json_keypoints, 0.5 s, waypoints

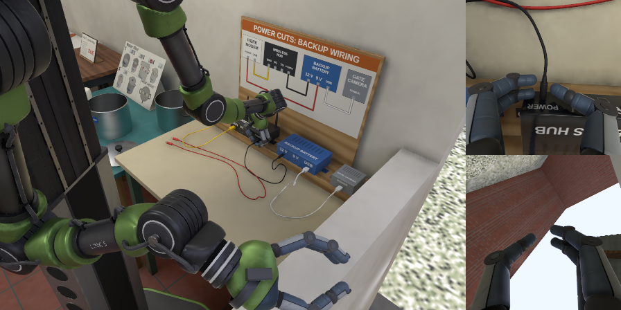R 532 -201 458, 93 35 -8, -26 81 53, 22, tips 0 -20 146, 12 19 147, -12 19 147. L 258 637 52, -3 -4 -100, -85 52 0, 19, tips 0 18 130, 12 -17 130, -12 -19 131. Base. Camera 458 -499 865, -20 77 -61, 96 27 2
{"right": {"points": [419.9, -243.8, 467.4, 537.3, -218.3, 447.1, 526.2, -184.2, 469.4], "thumb": [0.0, -20.4, 145.7], "index": [11.5, 19.0, 146.7], "middle": [-11.5, 18.7, 146.9]}, "left": {"points": [261.7, 642.1, 171.8, 241.6, 647.5, 51.9, 275.3, 627.0, 51.9], "thumb": [0.0, 18.2, 129.7], "index": [11.5, -17.4, 130.4], "middle": [-11.5, -19.2, 130.6]}, "base": [0.0, 0.0, 0.000]}

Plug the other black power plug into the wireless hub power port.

{"right": {"points": [420.1, -243.5, 467.3, 537.5, -218.0, 447.2, 526.3, -184.0, 469.4], "thumb": [0.0, -20.5, 145.6], "index": [11.5, 18.3, 146.5], "middle": [-11.5, 18.2, 147.0]}, "left": {"points": [254.5, 630.8, 216.2, 234.7, 635.9, 96.4, 267.7, 615.8, 96.3], "thumb": [0.0, 17.9, 129.6], "index": [11.5, -17.4, 130.3], "middle": [-11.5, -18.2, 130.6]}, "base": [0.1, 0.1, 0.000]}
